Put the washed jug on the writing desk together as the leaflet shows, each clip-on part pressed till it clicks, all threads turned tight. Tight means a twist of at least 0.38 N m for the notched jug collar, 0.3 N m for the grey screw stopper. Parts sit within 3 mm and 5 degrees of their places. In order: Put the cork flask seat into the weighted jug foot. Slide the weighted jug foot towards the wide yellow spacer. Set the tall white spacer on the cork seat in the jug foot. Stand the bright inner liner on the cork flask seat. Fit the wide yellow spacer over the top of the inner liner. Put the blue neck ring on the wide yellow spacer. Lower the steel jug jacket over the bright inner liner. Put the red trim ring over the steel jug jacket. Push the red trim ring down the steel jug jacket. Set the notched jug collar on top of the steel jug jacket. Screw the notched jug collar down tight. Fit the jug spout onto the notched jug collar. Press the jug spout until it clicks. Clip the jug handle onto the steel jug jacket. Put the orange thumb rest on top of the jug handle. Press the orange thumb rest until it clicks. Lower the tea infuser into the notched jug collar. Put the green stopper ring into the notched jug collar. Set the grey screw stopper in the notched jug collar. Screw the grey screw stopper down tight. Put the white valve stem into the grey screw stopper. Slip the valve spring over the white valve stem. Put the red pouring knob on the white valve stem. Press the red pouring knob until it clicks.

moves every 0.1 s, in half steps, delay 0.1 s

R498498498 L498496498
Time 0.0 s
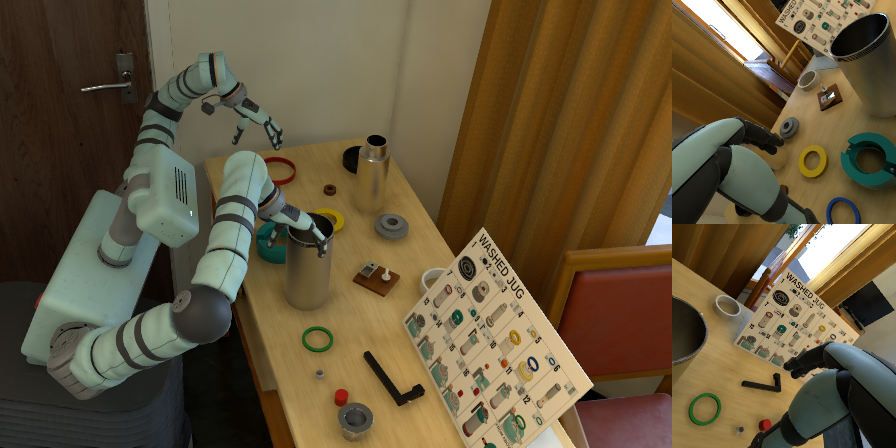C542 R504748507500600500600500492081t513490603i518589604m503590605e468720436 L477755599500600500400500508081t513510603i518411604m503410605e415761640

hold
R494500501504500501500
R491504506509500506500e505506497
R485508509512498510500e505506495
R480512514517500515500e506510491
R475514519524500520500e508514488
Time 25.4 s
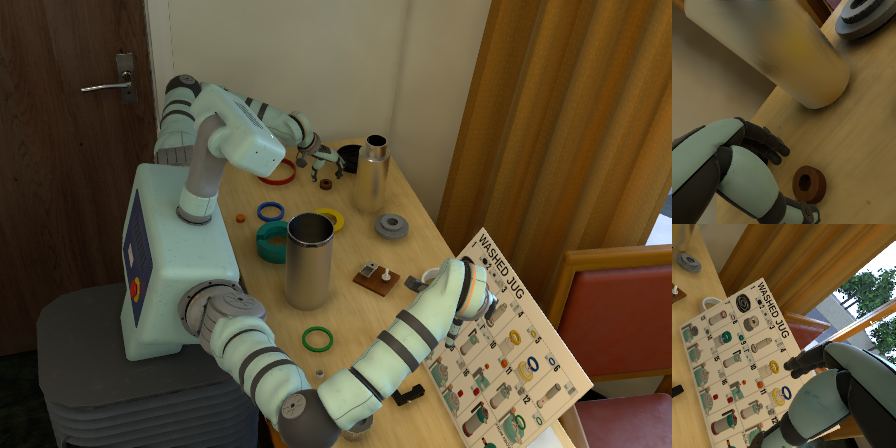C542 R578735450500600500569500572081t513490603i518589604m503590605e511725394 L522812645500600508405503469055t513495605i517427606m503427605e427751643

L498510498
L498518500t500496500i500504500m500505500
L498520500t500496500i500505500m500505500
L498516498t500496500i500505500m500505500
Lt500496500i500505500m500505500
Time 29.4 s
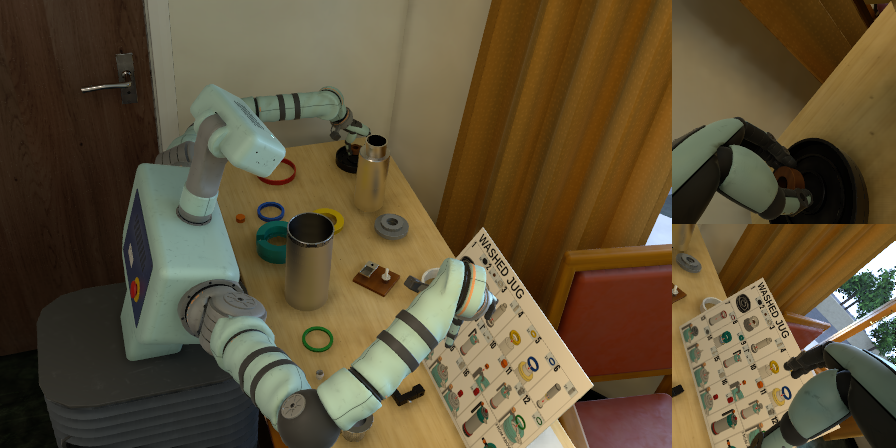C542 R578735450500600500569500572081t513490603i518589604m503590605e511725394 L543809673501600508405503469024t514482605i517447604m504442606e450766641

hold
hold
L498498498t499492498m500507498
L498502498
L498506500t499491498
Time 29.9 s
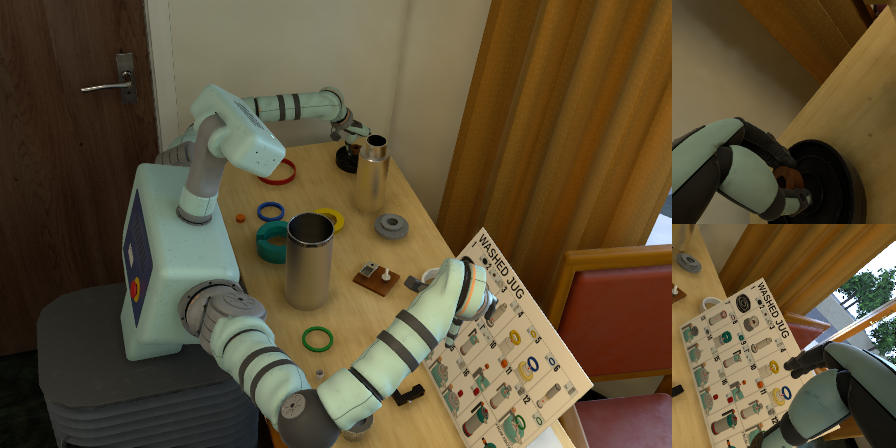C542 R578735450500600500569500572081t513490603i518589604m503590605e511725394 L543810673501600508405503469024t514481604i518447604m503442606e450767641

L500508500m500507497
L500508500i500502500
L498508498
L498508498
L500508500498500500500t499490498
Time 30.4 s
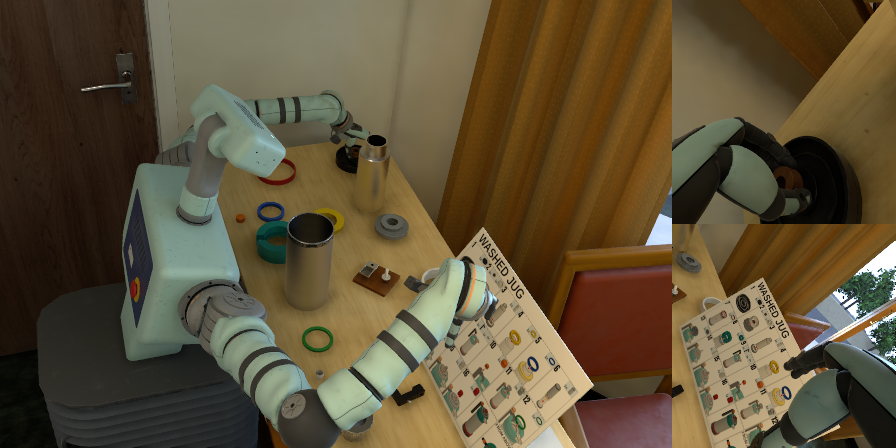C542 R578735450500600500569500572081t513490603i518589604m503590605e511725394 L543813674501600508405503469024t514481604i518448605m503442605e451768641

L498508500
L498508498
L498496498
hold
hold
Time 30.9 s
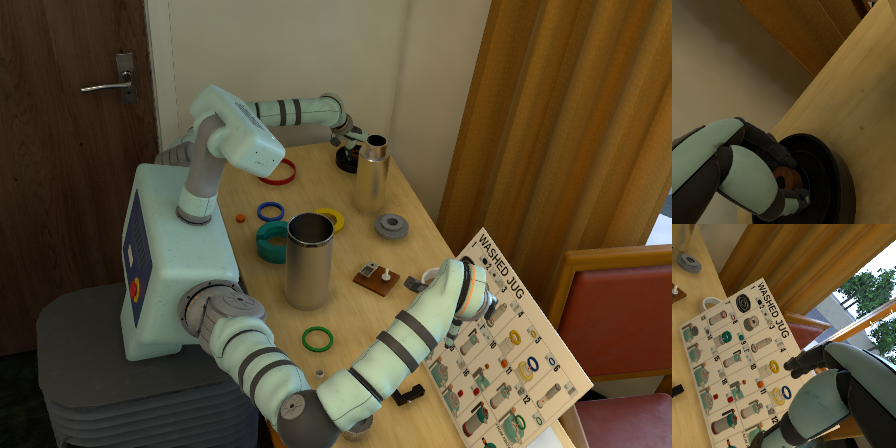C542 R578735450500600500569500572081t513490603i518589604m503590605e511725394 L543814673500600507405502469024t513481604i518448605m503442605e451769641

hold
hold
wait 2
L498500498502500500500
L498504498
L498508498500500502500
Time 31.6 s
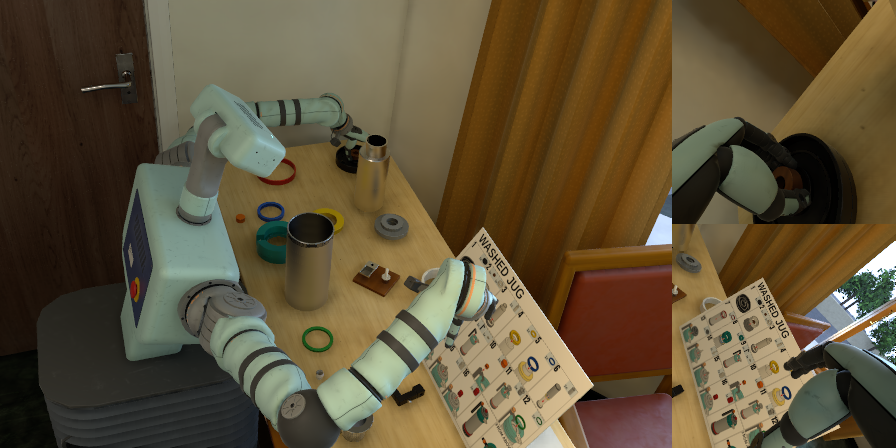C542 R578735450500600500569500572081t513490603i518589604m503590605e511725394 L544814674500600508405503469024t513481604i518448605m503442605e451769641

hold
L498508500500500500500t500491498m501509497
L498498500
hold
hold
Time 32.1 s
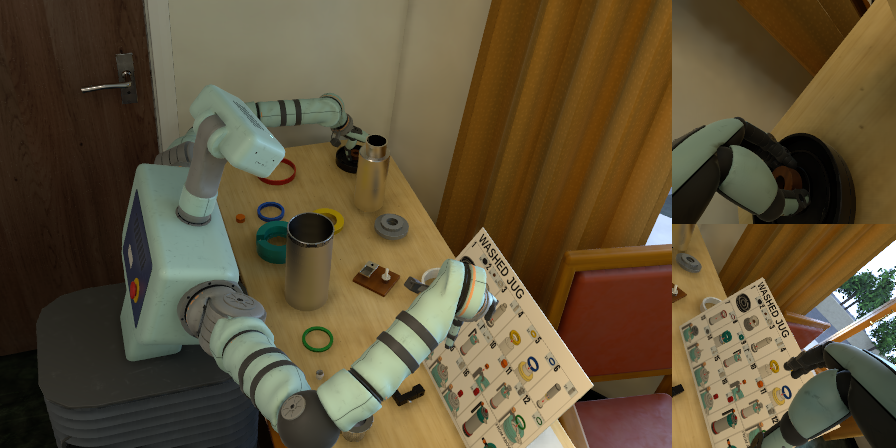C542 R578735450500600500569500572081t513490603i518589604m503590605e511725394 L544815674500600508405502469024t513481604i518448605m503441605e452769641

hold
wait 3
L498496500
hold
L498496498498500498500
L498500498
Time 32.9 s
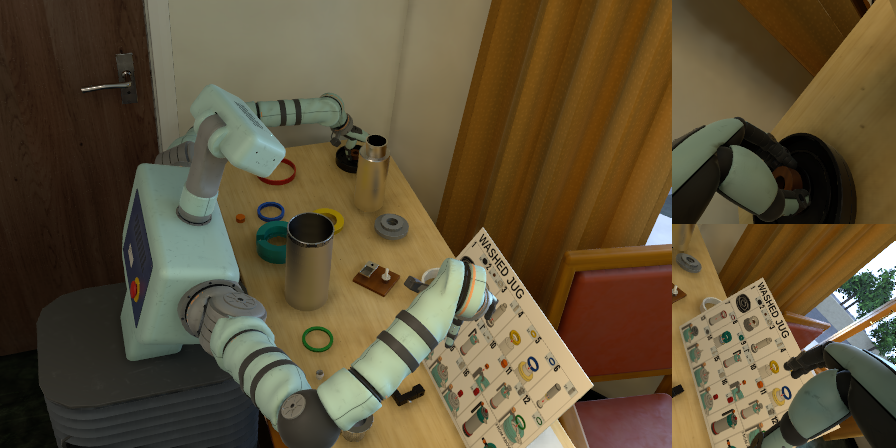C542 R578735450500600500569500572081t513490603i518589604m503590605e511725394 L544815674500600508405502469024t513481604i518448605m503442605e451769641

L498504498
L498510498
L498512498
L498498500
Lt502491499m500507498
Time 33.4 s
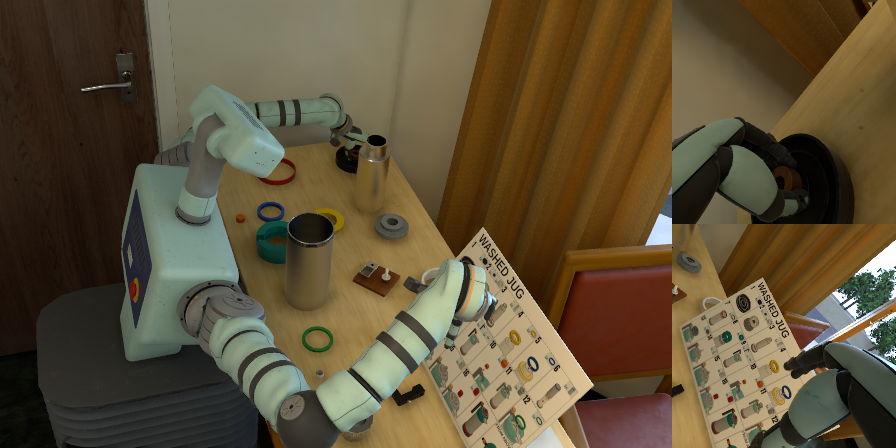C542 R578735449500600500569500572081t513490603i518589604m503590605e511725394 L543815673501600507405503469024t512481604i518448605m503442605e451769641

Lm500509497
hold
hold
hold
L500500498
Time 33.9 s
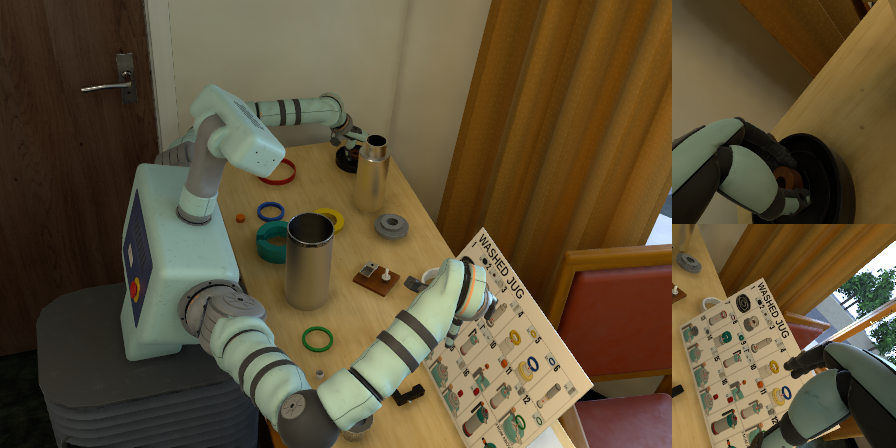C542 R578735450500600500569500573081t513490603i518589604m503590605e511725394 L543815673500600507405502469024t513481604i518448605m503442605e451769641

L500506498502500500500
L498510498
L498512498
L500500500
L498498502t499490497i500499500
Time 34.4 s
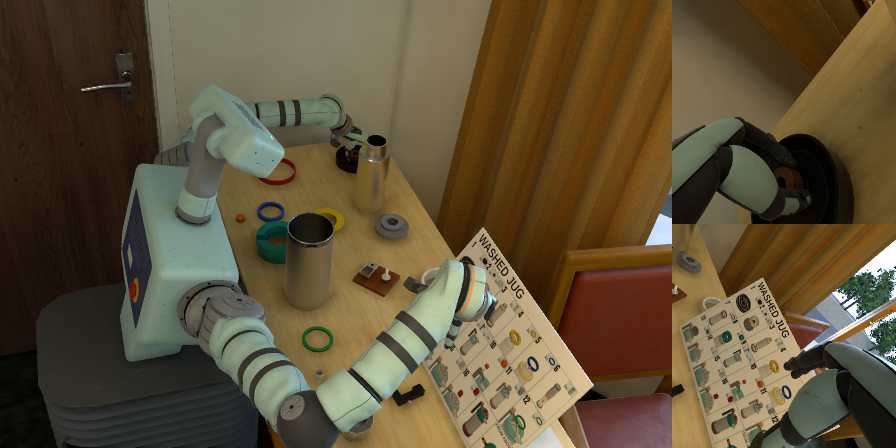C542 R578735449500600500569500572081t513490603i518589604m503590605e511725394 L544815673500600508405503469023t514481605i517448604m503443605e451769641

hold
hold
hold
hold
Lt498490498i500501500m501507497
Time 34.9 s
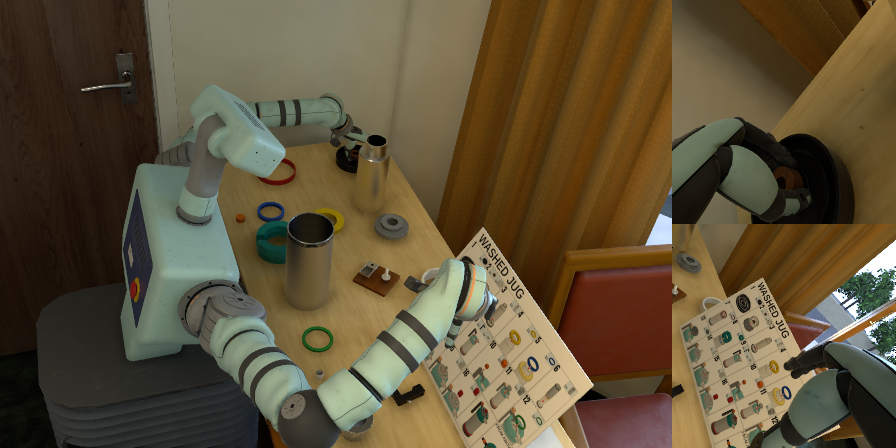C542 R578735450500600500569500573081t513490603i518589604m503590605e511725394 L544815674500600508405503469024t514481604i518447604m503443605e451769641

L498502498
L498506498498500500500
L496510499
hold
L498498500500500500500
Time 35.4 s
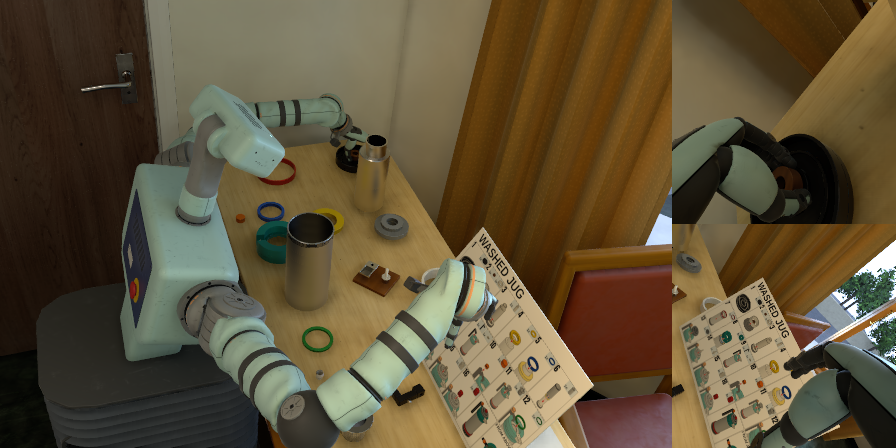C542 R578735450500600500569500572081t513490603i518589604m503590605e511725394 L544815673501600507405503469024t513481604i517447604m503442605e451769641

hold
hold
hold
hold
hold
hold
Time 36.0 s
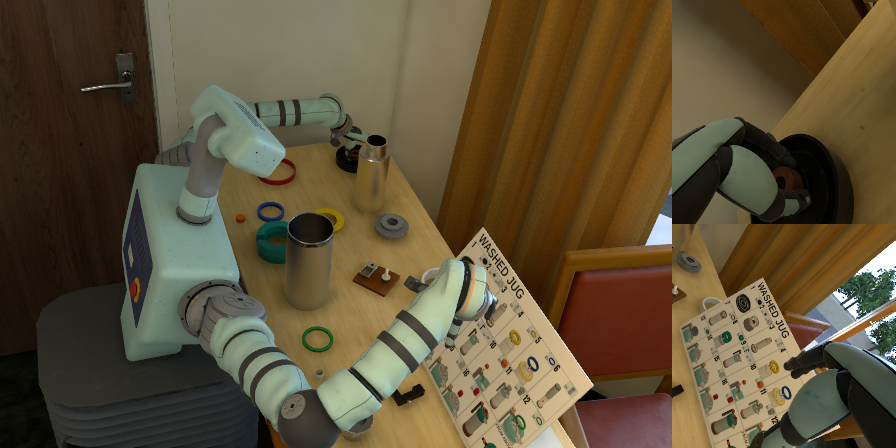C542 R578735450500600500569500573081t513490603i518589604m503590605e511725394 L544815674501600507405503469024t513481604i518447605m503442605e451769641

L498496498
L498494498
L498496500500500502500
L498500502
L498504500
L498508500
L498512500
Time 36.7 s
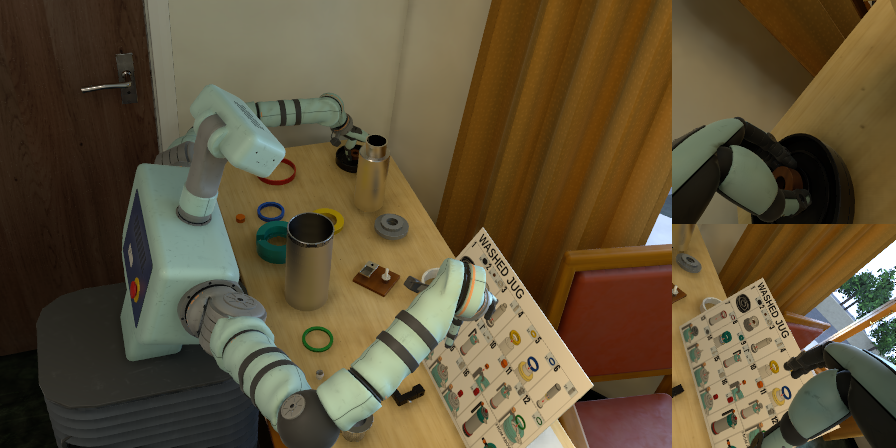C542 R578735450500600500569500572081t513490603i518589604m503590605e511725394 L543815674500600507405502468024t513481604i518447605m503442605e451769641

L498498500
hold
hold
hold
hold
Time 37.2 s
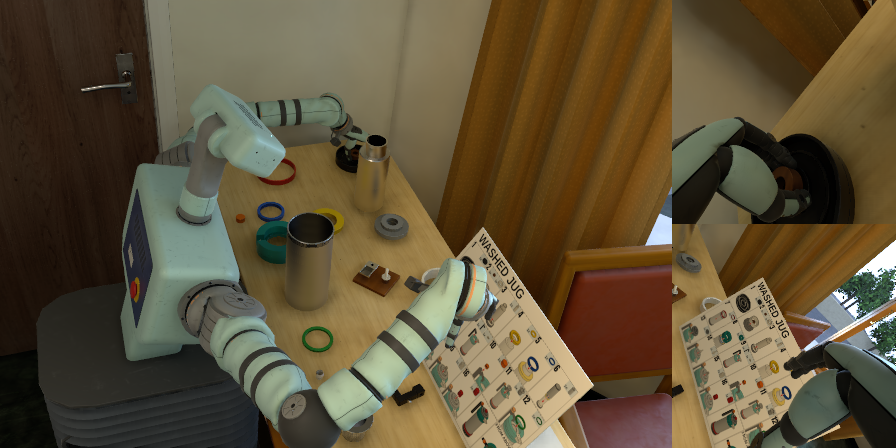C542 R578735450500600500569500572081t513490603i518589604m503590605e512725394 L544815674500600507405502468024t513481604i518448605m503442605e452769641

hold
L500500498
L500506498
L500510500502500500500
hold
L498498500
L498498500498500502500
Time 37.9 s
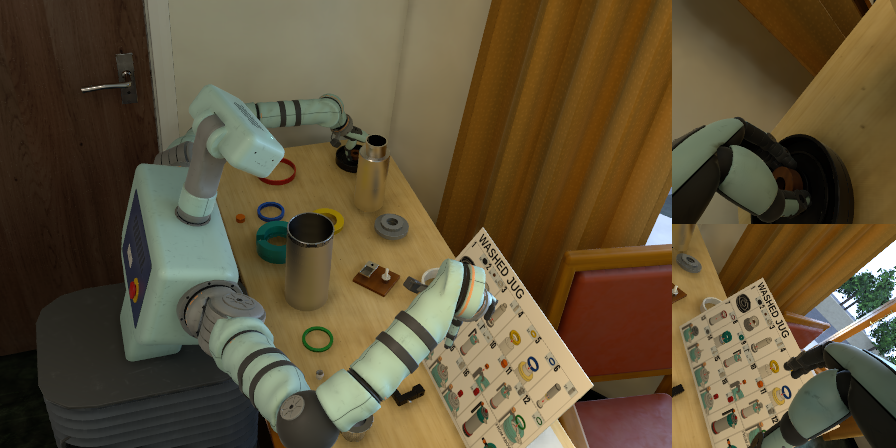C542 R578735449500600500569500572081t513490603i518589604m503590605e511725394 L544815674500600508405503468024t513482604i517448604m503442605e452769641

hold
hold
hold
hold
L498498498
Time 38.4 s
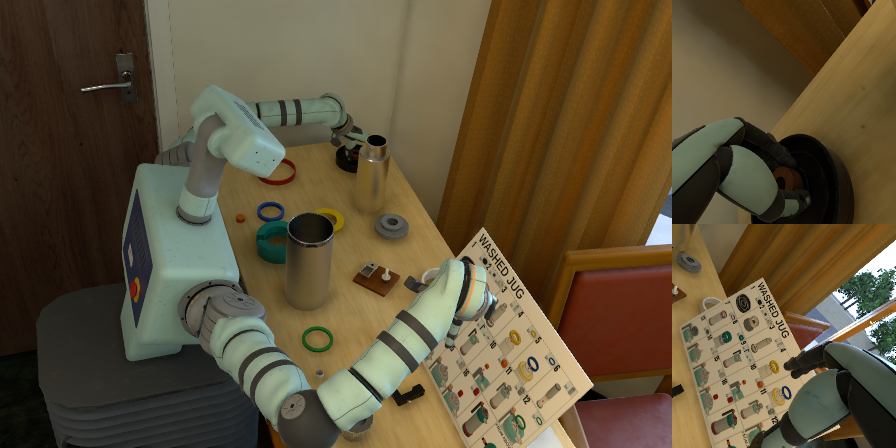C542 R578735450500600500569500572081t513490603i518589604m503590605e511725394 L544815674499600508405502468024t513482604i518448604m503442605e452769641

L498494498
L498494500
L498496502500500498500
L498502502
L498506500
L498510498
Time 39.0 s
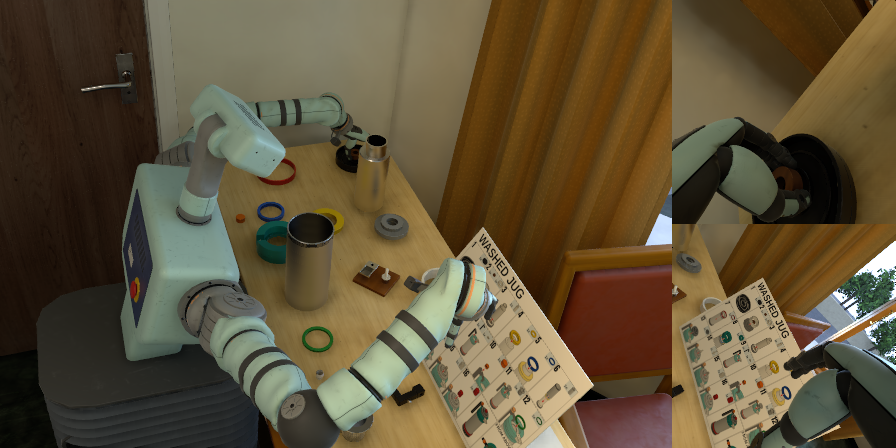C542 R578735450500600500569500572081t513490603i518589604m503590605e511725394 L544815674500600507405503468024t513481604i518448605m503442605e452769641

L500498500
L498498502
hold
hold
hold
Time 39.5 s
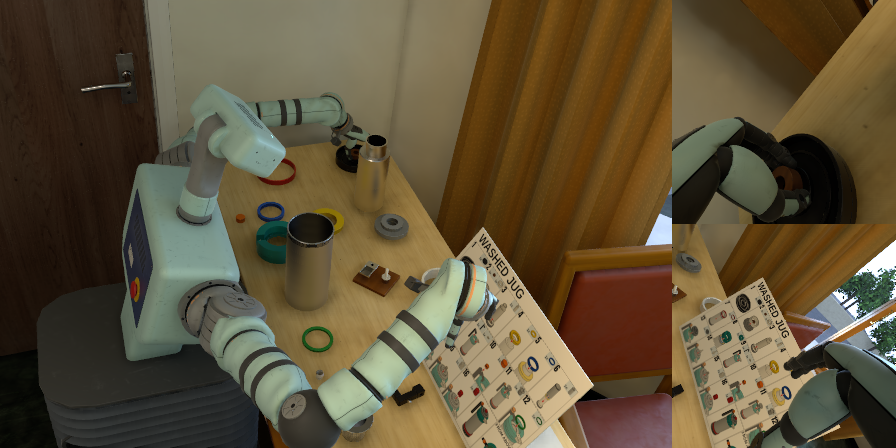C542 R578735450500600500569500572081t513490603i518589604m503590605e511725394 L544815674500600507405502468024t513481604i518447605m503442605e452769641

hold
hold
L498502498
L498506498
L498512498
hold
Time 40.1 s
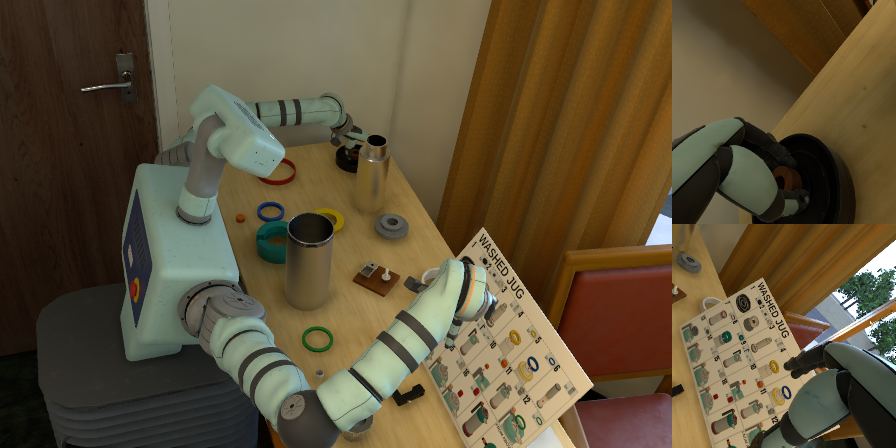C542 R578735450500600500569500572081t513490603i518589604m503590605e511725394 L544815674500600508405503468024t512481604i518447605m503442605e452769641

L498498502t502491499
L498498502
hold
hold
hold
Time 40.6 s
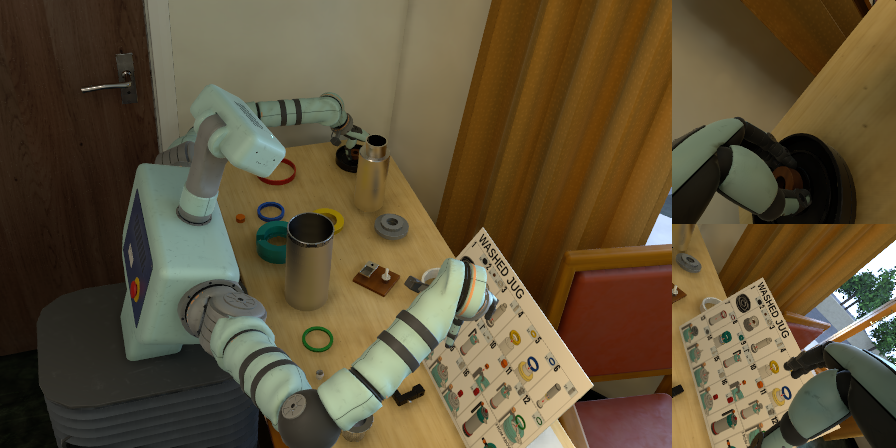C542 R578735450500600500569500573081t513490603i518589604m503590605e512725394 L544815674500600507405502468024t513481604i518447605m503442605e452769641

hold
hold
L498496500
hold
hold
L498500498
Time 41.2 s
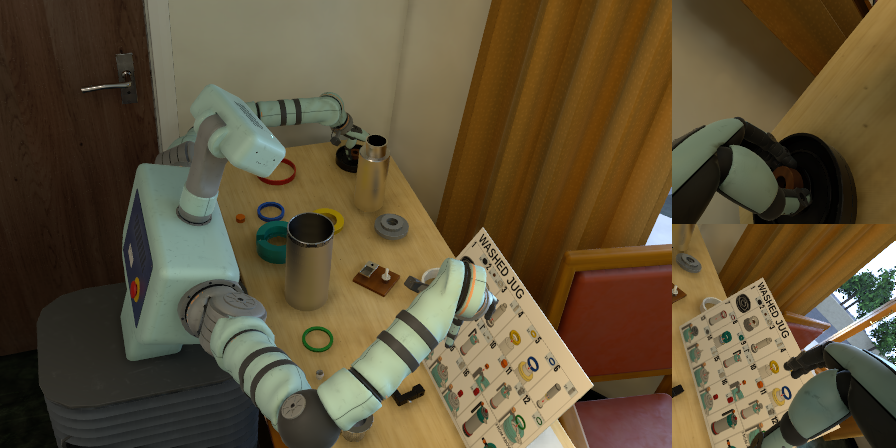C542 R578735450500600500569500572081t513490603i518589604m503590605e511725394 L544814674500600507405502468024t514481604i518447605m503442605e452769641

L498504498
L498510498
L498514498
L498498500
hold
hold
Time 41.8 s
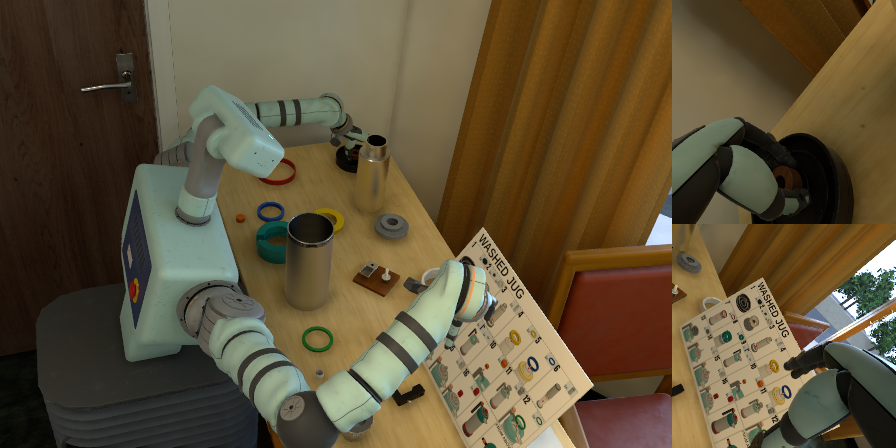C542 R578735449500600500569500572081t513490603i518589604m503590605e511725394 L543815674500600508405502468024t513481604i518447605m503441605e452769641

hold
Lt499490498
hold
L498500498
L498506498
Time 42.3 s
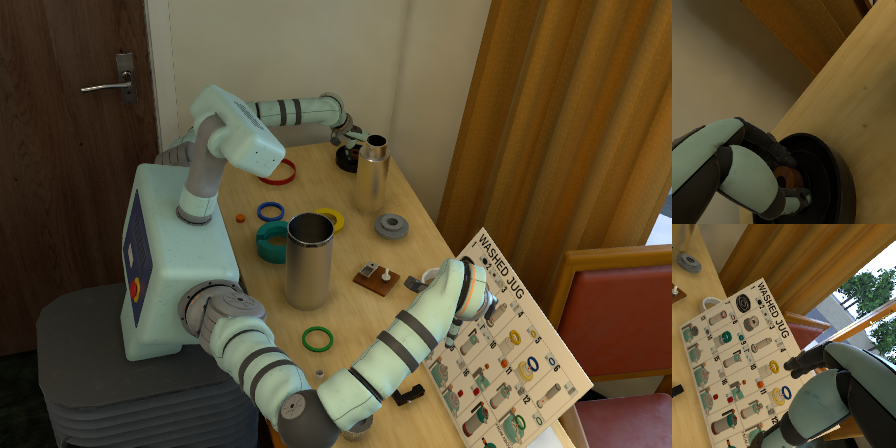C542 R578735450500600500569500573081t513490603i518589604m503590605e511725394 L543814674500600507405502468024t514481604i518447605m503442605e452769641

L500510500500500498500
L498512500
L498498500
hold
hold
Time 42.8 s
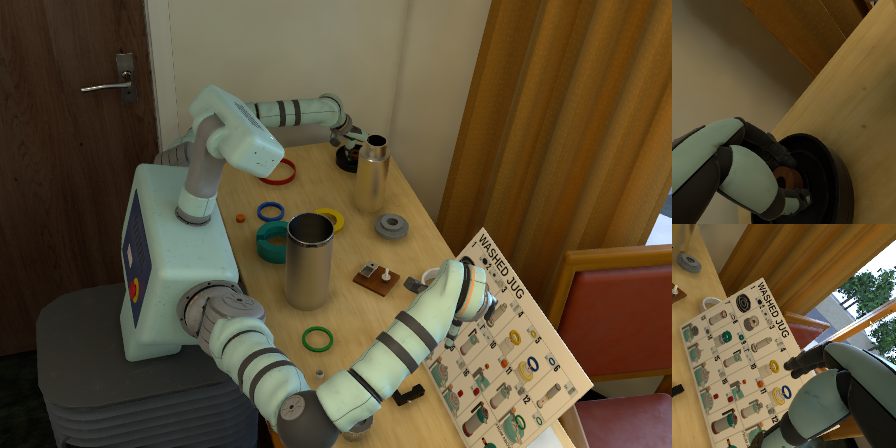C542 R578735450500600500569500572081t513490603i518589604m503590605e512725394 L543815674501600507405503468024t513481604i518447605m503442605e451769641

hold
hold
hold
hold
L498504498
L498508498500500502500
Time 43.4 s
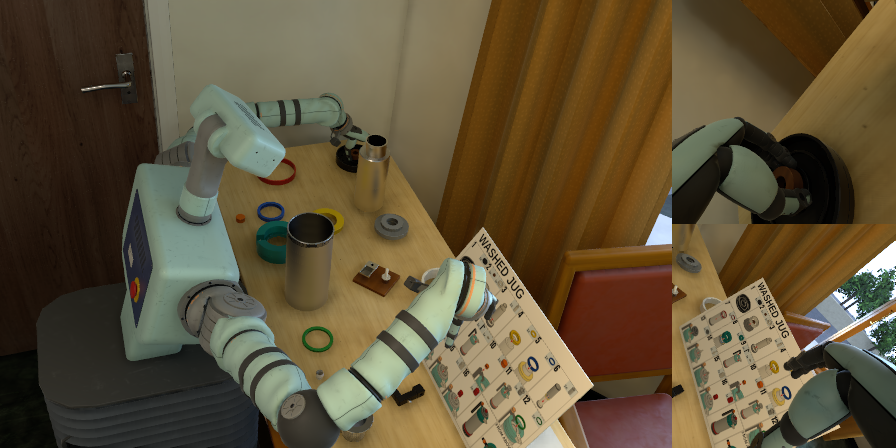C542 R578735450500600500569500572081t513490603i518589604m503590605e511725394 L544815674501600507405503468024t513481604i518447605m503442605e451769641

L496512499
hold
L500498502500500500500
L500498502
Lt499489497
